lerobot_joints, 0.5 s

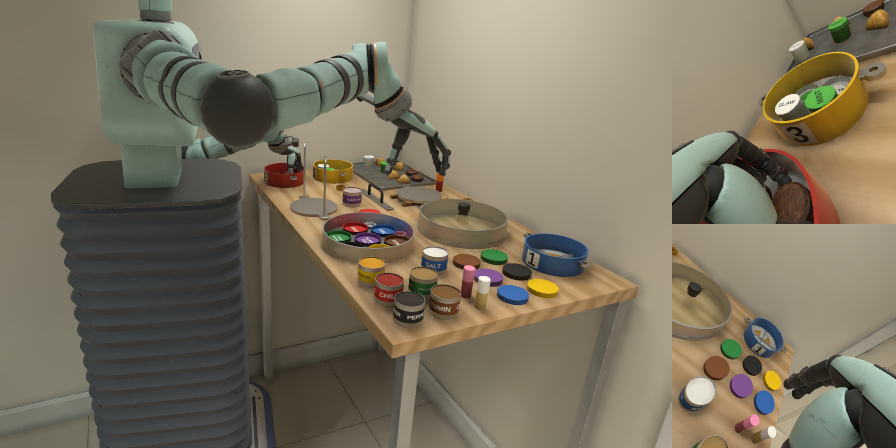R joints 44 80 -34 119 86 -85 75, 474 -314 247, 0 0 -100, 100 0 0, 81, tips 13 -10 103, 18 89 104, 3 90 105. L joints -11 15 4 126 22 -103 94, 339 380 25, 16 -9 -98, -50 -87 0, 21, tips 13 -16 104, 13 -63 106, 6 -37 56. Torso joints 325. Base. Camera 161 -1158 503, 18 91 -38, 98 -19 3
{"right_j1.pos": 44.3, "right_j2.pos": 79.9, "right_j3.pos": -33.5, "right_j4.pos": 118.8, "right_j5.pos": 86.5, "right_j6.pos": -85.2, "right_j7.pos": 74.7, "right_grip.pos": 100, "right_thumb_x.pos": 12.6, "right_thumb_y.pos": -10.3, "right_thumb_z.pos": 103.3, "right_index_x.pos": 17.8, "right_index_y.pos": 89.0, "right_index_z.pos": 104.3, "right_middle_x.pos": 3.4, "right_middle_y.pos": 89.6, "right_middle_z.pos": 105.3, "left_j1.pos": -11.4, "left_j2.pos": 15.4, "left_j3.pos": 4.3, "left_j4.pos": 125.5, "left_j5.pos": 21.5, "left_j6.pos": -102.6, "left_j7.pos": 94.2, "left_grip.pos": 26, "left_thumb_x.pos": 12.6, "left_thumb_y.pos": -16.0, "left_thumb_z.pos": 104.1, "left_index_x.pos": 13.0, "left_index_y.pos": -62.7, "left_index_z.pos": 105.6, "left_middle_x.pos": 5.6, "left_middle_y.pos": -36.7, "left_middle_z.pos": 55.8, "t1.pos": 325.1, "forward.pos": 0.0, "left.pos": 0.0, "turn_left.pos": 0.0}

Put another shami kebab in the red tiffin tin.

{"right_j1.pos": 44.3, "right_j2.pos": 79.9, "right_j3.pos": -33.6, "right_j4.pos": 118.7, "right_j5.pos": 86.5, "right_j6.pos": -85.3, "right_j7.pos": 74.7, "right_grip.pos": 100, "right_thumb_x.pos": 12.6, "right_thumb_y.pos": -10.3, "right_thumb_z.pos": 103.3, "right_index_x.pos": 17.8, "right_index_y.pos": 89.0, "right_index_z.pos": 104.3, "right_middle_x.pos": 3.4, "right_middle_y.pos": 89.6, "right_middle_z.pos": 105.3, "left_j1.pos": -11.6, "left_j2.pos": 15.8, "left_j3.pos": 4.0, "left_j4.pos": 124.5, "left_j5.pos": 20.9, "left_j6.pos": -100.9, "left_j7.pos": 94.1, "left_grip.pos": 8, "left_thumb_x.pos": 12.7, "left_thumb_y.pos": -20.9, "left_thumb_z.pos": 103.4, "left_index_x.pos": 12.7, "left_index_y.pos": -57.7, "left_index_z.pos": 104.2, "left_middle_x.pos": 5.6, "left_middle_y.pos": -36.7, "left_middle_z.pos": 55.7, "t1.pos": 325.1, "forward.pos": 0.1, "left.pos": 0.1, "turn_left.pos": 0.0}
